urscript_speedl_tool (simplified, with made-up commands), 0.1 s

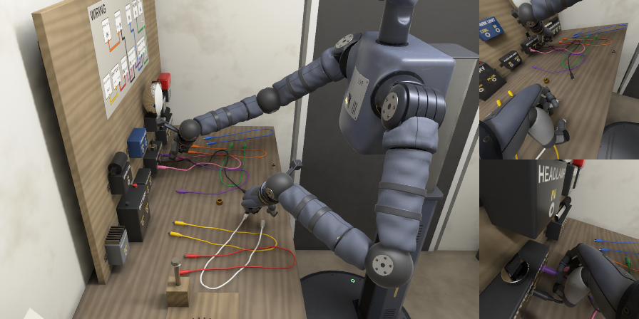R -255 744 1278, -42 91 2, 1 -2 100, 0, tips 16 37 106, 19 53 109, 7 44 64, -10 41 57, -21 40 52. L 81 732 936, 22 94 26, 76 0 -65, 15, tips 17 -25 107, 17 -68 108, 6 -43 74, -10 -40 66, -21 -39 59. Base. Camera 781, 1 51 86, 100 -1 0

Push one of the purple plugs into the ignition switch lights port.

right: speedl(in_tool([0.018, -0.005, 0.008, 0.00, 0.00, 0.00]), a=5)
right: rq_move(255)
right: set_thumb([0.000, 0.000, 0.000])
right: set_index([0.000, 0.000, 0.000])
right: set_middle([0.000, 0.000, 0.000])
right: set_ring([0.000, 0.000, 0.000])
right: set_little([0.000, 0.000, 0.000])
left: speedl(in_tool([0.000, 0.000, 0.000, 0.00, 0.00, 0.00]), a=5)
left: rq_move(215)
left: set_thumb([0.000, 0.000, 0.000])
left: set_index([0.000, 0.000, 0.000])
left: set_middle([0.000, 0.000, 0.000])
left: set_ring([0.000, 0.000, 0.000])
left: set_little([0.000, 0.000, 0.000])
set_base([0.000, 0.000, 0.00])
